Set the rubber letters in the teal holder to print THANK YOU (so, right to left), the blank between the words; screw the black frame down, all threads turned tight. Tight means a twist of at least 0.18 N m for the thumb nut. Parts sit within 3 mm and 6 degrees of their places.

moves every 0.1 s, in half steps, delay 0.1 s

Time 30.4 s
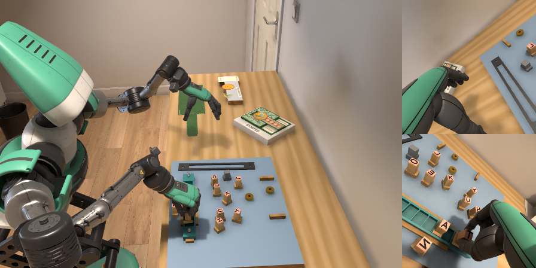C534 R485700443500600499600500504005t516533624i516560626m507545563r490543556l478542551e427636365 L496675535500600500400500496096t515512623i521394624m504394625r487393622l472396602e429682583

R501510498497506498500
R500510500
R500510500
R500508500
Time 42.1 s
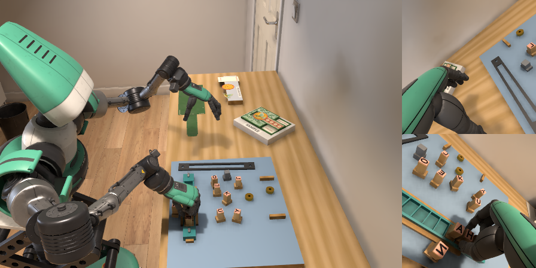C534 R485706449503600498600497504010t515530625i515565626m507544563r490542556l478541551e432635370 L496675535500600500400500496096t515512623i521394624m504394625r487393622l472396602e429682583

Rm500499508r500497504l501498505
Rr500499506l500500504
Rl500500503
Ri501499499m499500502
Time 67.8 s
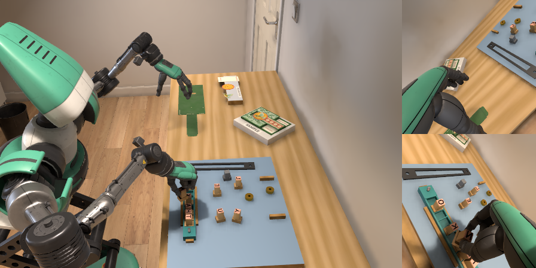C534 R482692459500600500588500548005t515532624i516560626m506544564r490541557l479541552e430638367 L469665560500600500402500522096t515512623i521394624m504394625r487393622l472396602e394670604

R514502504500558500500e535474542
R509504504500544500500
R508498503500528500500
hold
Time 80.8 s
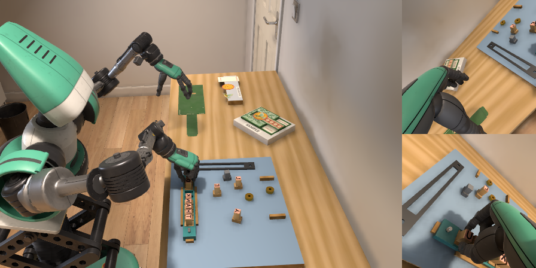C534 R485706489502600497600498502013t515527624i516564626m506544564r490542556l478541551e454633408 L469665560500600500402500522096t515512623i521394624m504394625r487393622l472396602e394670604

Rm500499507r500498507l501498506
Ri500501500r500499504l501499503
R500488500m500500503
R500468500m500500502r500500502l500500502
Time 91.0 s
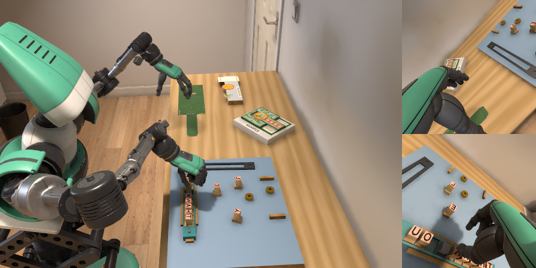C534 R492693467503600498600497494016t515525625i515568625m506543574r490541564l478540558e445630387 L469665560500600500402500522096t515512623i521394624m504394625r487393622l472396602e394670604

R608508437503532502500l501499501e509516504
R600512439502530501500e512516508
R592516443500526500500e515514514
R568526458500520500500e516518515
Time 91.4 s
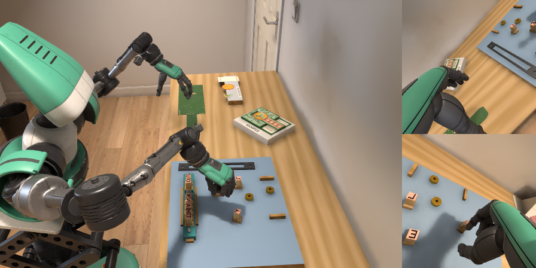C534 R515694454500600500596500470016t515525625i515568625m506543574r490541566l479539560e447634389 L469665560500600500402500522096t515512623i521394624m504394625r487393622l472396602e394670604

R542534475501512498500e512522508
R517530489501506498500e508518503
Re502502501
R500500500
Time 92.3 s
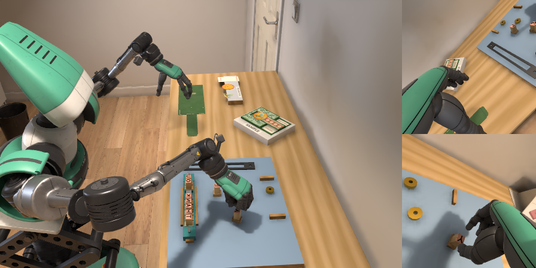C534 R523699449500600500593500463016t515525625i515568625m506543574r490541566l479539560e449636390 L469665560500600500402500522096t515512623i521394624m504394625r487393622l472396602e394670604

hold
R500502500
hold
R500500500
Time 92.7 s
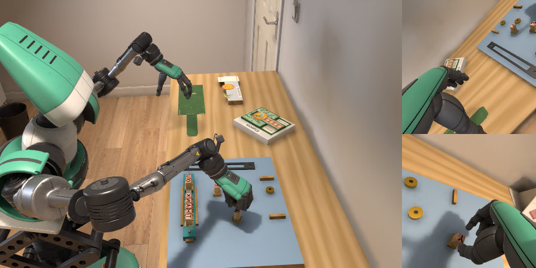C534 R523700449500600500593500463016t515525625i515568625m506543574r490541566l479539560e449636390 L469665560500600500402500522096t515512623i521394624m504394625r487393622l472396602e394670604

hold
R498504499
R498520499
R497534501500498500500
R497536501
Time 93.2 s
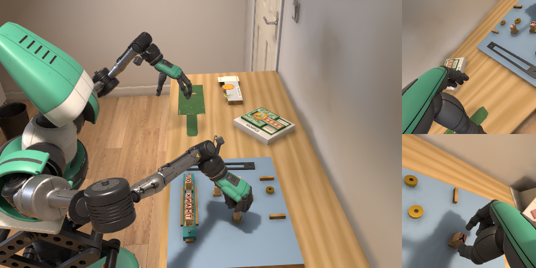C534 R523703449500600500593500463016t515525625i515568625m506543574r490541566l479539560e449638390 L469665560500600500402500522096t515512623i521394624m504394625r487393622l472396602e394670604

R500528500
R500514500
hold
hold
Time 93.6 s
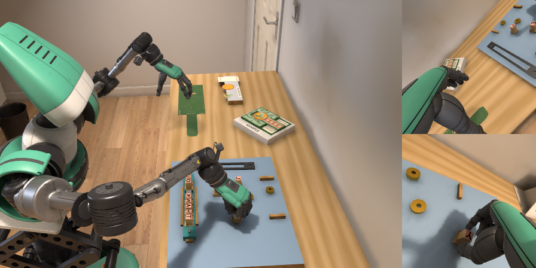C534 R523707449500600500593500464016t515525625i515568625m506543574r490541566l479539560e450640390 L469665560500600500402500522096t515512623i521394624m504394625r487393622l472396602e394670604

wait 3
Rt500505500i500496500
Rt500506500i500495500
Rt500506500i500495500
Rt500506500i500495500
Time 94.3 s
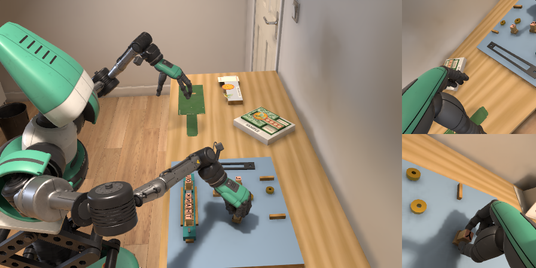C534 R523707449500600500593500464008t515530625i515564626m506543574r490541566l479539560e450640390 L469665560500600500402500522096t515512623i521394624m504394625r487393622l472396602e394670604

Rt500505500i501495500
Rt500501500i500498500
Rt500505498i500495498l500500499
Rt501510497i501491497m500500497r500500497l500500497
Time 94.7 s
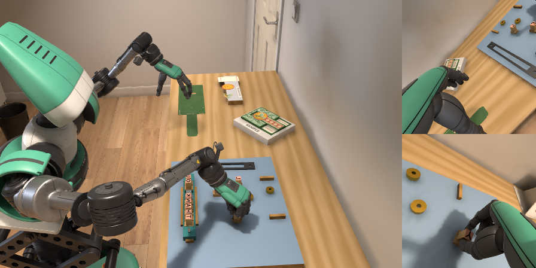C534 R523707449500600500593500464006t515532625i515562626m506543574r490541566l479539560e450640390 L469665560500600500402500522096t515512623i521394624m504394625r487393622l472396602e394670604

R497496501500496500500t501511496i502490496l501500497
R495480504500486500500t501511497i502490497m500500497
R490466508500472500500m500500497r499500497l501501497
R482470512500452500500m500500497
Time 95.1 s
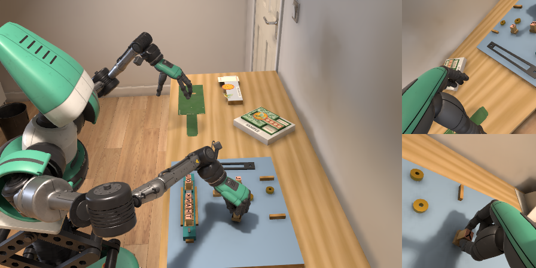C534 R522705450500600500595500470004t515533624i516561625m506543571r491541563l479539557e449639389 L469665560500600500402500522096t515512623i521394624m504394625r487393622l472396602e394670604

R475484517500436500500m500500497r500500497e474500459
R472490520501428498500m500500497r500501497l500500498e472504458
R472490520501428498500e473506461
R472490520501428498500m500500497r500501497l500500498e475508465
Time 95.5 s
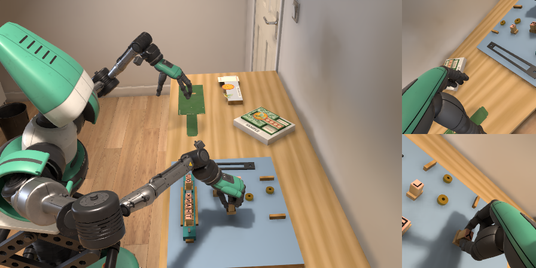C534 R517701454500600500598500519004t515534624i516562625m506544567r490541559l479540553e443639380 L469665560500600500402500522096t515512623i521394624m504394625r487393622l472396602e394670604

R472490520500428500500
R472490520500428500500
R474490519501428498500m500501498r499501499l500501499
R474492519501428498500
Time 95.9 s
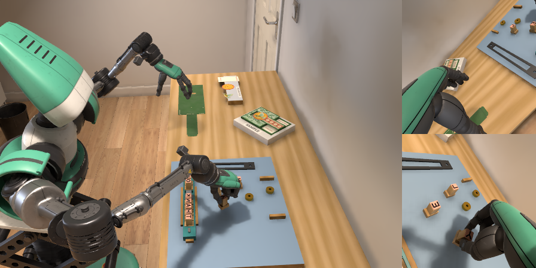C534 R511699458500600500577500564004t515534624i516562625m507544564r490542557l479540552e441642375 L469665560500600500402500522096t515512623i521394624m504394625r487393622l472396602e394670604

R474492519500428500500
R475492520500426500500
R475492520500426500500r500501499l500501499e520522518
R472492520500426500500e520520520
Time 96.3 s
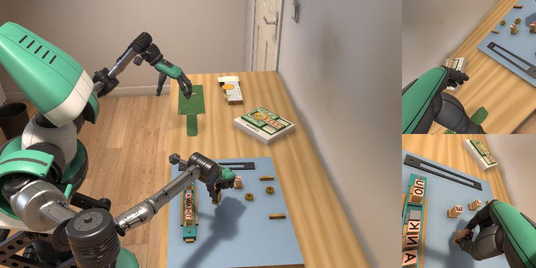C534 R506698461500600500542500591005t515534624i516562625m507545563r490542557l478541552e442646376 L469665560500600500402500522096t515512623i521394624m504394625r487393622l472396602e394670604

R472492520500428500500e525516528
R472492520500428500500e529516536
R474492521500428500500e530512541
R474492521500426500500e532510550
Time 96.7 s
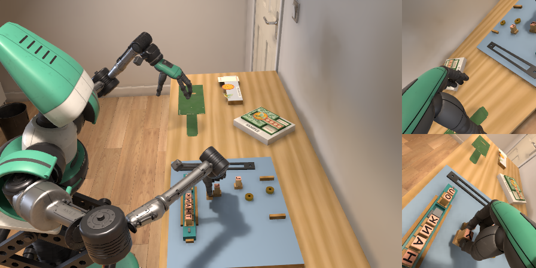C534 R501696465500600500493500600005t515534624i516562625m507545563r490543556l478542551e447650381 L469665560500600500402500522096t515512623i521394624m504394625r487393622l472396602e394670604

R472494520500426500500e533508555
R472490520501428498500e530504556
R471494522500428500500e528504559
R474490521498428499500e528500564
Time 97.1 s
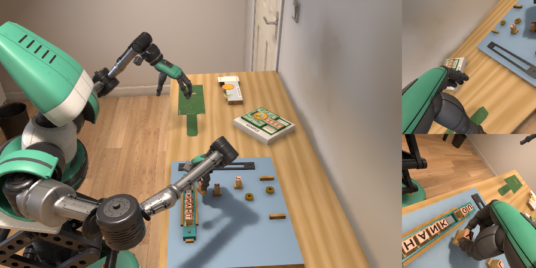C534 R495695469500600501445499584005t515534624i516562625m507545563r490543556l478542551e453652391 L469665560500600500402500522096t515512623i521394624m504394625r487393622l472396602e394670604

R474492521498428499500e524498566
R474490521500428500500e519496565
R472490520500430500500e516494563
R475494517498438499500e511494553
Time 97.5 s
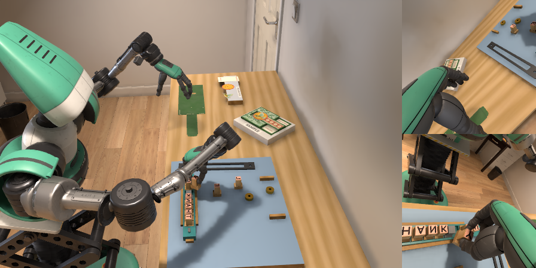C534 R490693474500600501412499547005t515534624i516562625m507545563r490543556l478542551e457651404 L469665560500600500402500522096t515512623i521394624m504394625r487393622l472396602e394670604

R480494516498446499500e507494545
R481496514500452500500e505496539
R484498513500458500500e505498537
R486500510500464500500e503494528
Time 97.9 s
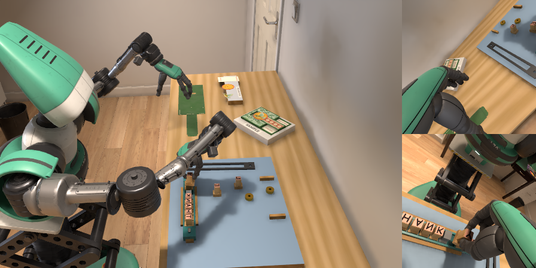C534 R486692477500600501400500508005t515534624i516562625m507545563r490543556l478542551e459650415 L469665560500600500402500522096t515512623i521394624m504394625r487393622l472396602e394670604

R490502508500472500500e502490523
R493500503
hold
Rt502510497
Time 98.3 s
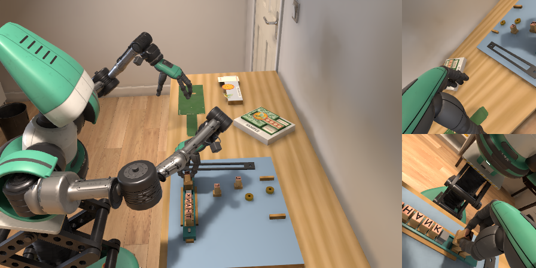C534 R484692478500600501400500495005t515534624i516562625m507545563r490543556l478542551e459649418 L469665560500600500402500522096t515512623i521394624m504394625r487393622l472396602e394670604

R500500500
hold
R500502500497502501500
R501504498496504499500
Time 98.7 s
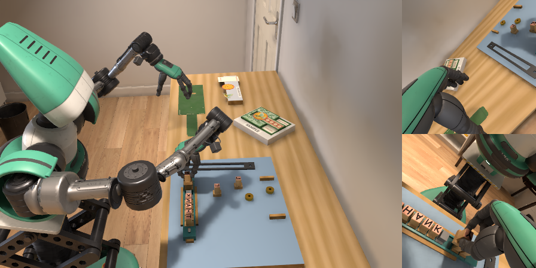C534 R484692478500600501400500496005t516534624i516562625m507545563r490543556l478542551e459649418 L469665560500600500402500522096t515512623i521394624m504394625r487393622l472396602e394670604

R501518498496504499500
R501534498
R500542500
R500540500
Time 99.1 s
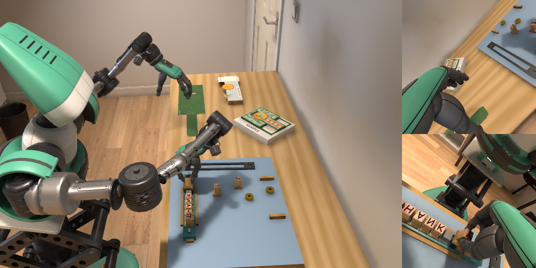C534 R485697478500600498400500498005t516534624i516562625m507545563r490543556l478542551e460651418 L469665560500600500402500522096t515512623i521394624m504394625r487393622l472396602e394670604

R498528499
hold
hold
R500498500
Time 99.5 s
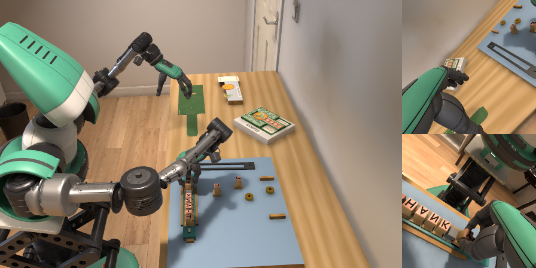C534 R485702477500600498400500498005t516534624i516562625m507545563r490543556l478542551e460654418 L469665560500600500402500522096t515512623i521394624m504394625r487393622l472396602e394670604

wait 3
R500502500502498501500
R500504500506498502500
R500506500506498502500
R501508498e499498497
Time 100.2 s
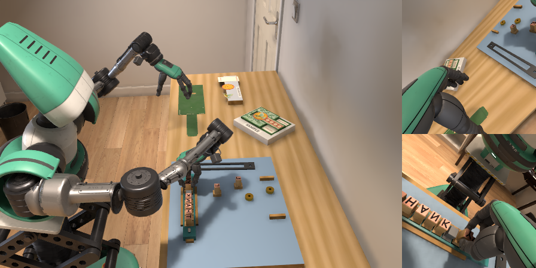C534 R485703478499600501400499497005t516534624i516562625m507545563r490543556l478542551e460654417 L469665560500600500402500522096t515512623i521394624m504394625r487393622l472396602e394670604

R500508500
R500508500
R499508502
R500510500
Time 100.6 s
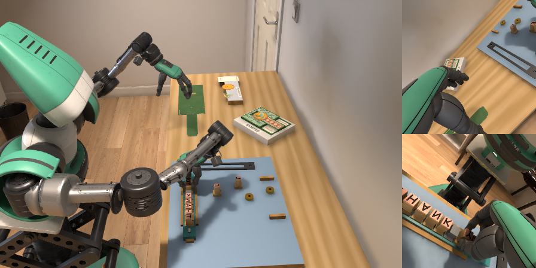C534 R485704478499600501400499496005t516534624i516562625m507545563r490543556l478542551e460654417 L469665560500600500402500522096t515512623i521394624m504394625r487393622l472396602e394670604

R500508500
R498508499
R498506499
hold
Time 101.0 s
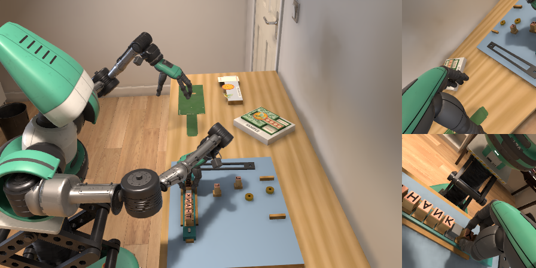C534 R485706478499600501400499496005t516534624i516562625m507545563r490543556l478542551e460655417 L469665560500600500402500522096t515512623i521394624m504394625r487393622l472396602e394670604

R500498500
hold
R500500500
hold
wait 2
